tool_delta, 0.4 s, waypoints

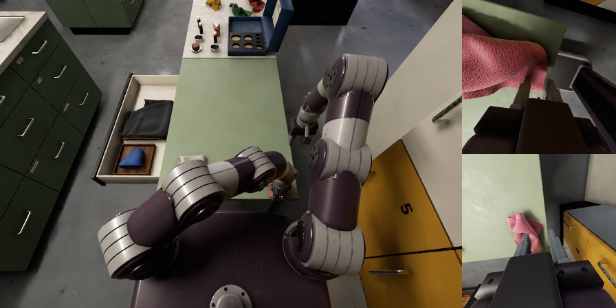R 274 729 482, 0 100 0, 100 0 3, 38. L 192 882 304, 1 100 0, 4 0 -100, 34. Base. Head 0 60. Camera 1024, 0 87 50, 100 0 0

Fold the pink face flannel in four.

R500500500 L499494503500500500483 B500500500
